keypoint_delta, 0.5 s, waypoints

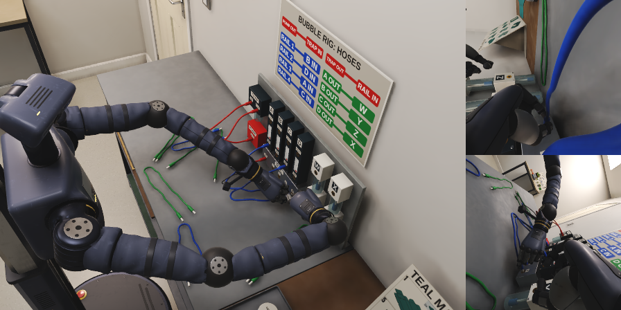R 209 1006 773, 17 80 58, -67 -34 66, 11, tips 17 29 106, 17 66 108, 7 44 74, -10 40 66, -22 39 59. L 180 1115 906, 66 68 31, -43 0 90, 1, tips 16 -36 123, 17 -57 125, 6 -45 63, -11 -44 55, -22 -42 51. Base. Camera 1157, 0 71 71, 100 0 0

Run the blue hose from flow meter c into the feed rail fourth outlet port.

R500500500503502497497499503t501499500i500501500m500500500r500500500l500500499 L505501504503501496499501504t502483495i502516494m500500500r500500500l500500500 B500500500
